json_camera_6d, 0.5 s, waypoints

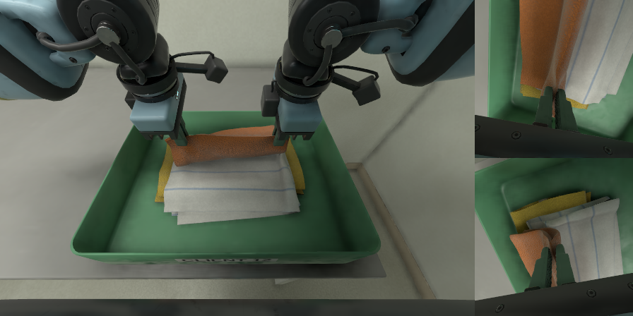R 82 -42 350, -1 46 89, 1 89 -46, 8. L -110 -41 349, 1 47 88, 1 88 -47, 6. Base. Head 0 52. Camera 371, 0 -62 -78
{"right": {"position": [0.082, -0.042, 0.350], "rotation": [1.000, -0.005, 0.009, 0.009, 0.890, -0.455], "gripper": 0.008}, "left": {"position": [-0.110, -0.041, 0.349], "rotation": [1.000, -0.011, -0.002, 0.008, 0.885, -0.466], "gripper": 0.006}, "base": [0.000, 0.000, 0.000], "head": [0.001, 0.901]}

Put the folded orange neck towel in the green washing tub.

{"right": {"position": [0.082, 0.014, 0.371], "rotation": [1.000, -0.006, 0.009, 0.010, 0.837, -0.547], "gripper": 0.005}, "left": {"position": [-0.110, 0.015, 0.370], "rotation": [1.000, -0.014, -0.003, 0.010, 0.832, -0.554], "gripper": 0.004}, "base": [0.000, 0.000, 0.000], "head": [0.001, 0.900]}
